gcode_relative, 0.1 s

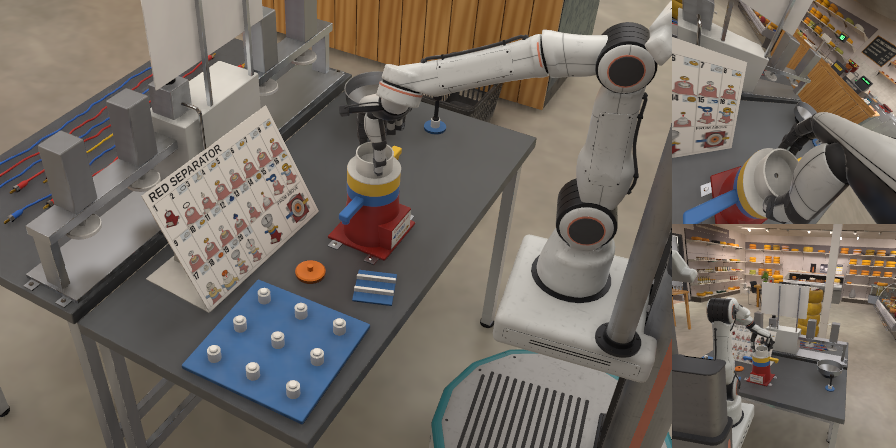R 543 -50 997, 0 -1 -100, 53 -85 1, 79, tips 21 15 176, 34 115 178, 9 116 178, -14 61 79, -32 60 72. Base. Camera 53 1395 2086, 28 -71 -65, -93 -37 0

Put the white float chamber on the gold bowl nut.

G91 G1 X0.0 Y0.0 Z0.0 A0.0 B0.0 C0.0 S84.8
M100 (thumb) -0.5 -9.9 0.1
M100 (index) 0.5 5.7 0.1
M100 (middle) 0.0 6.7 0.6
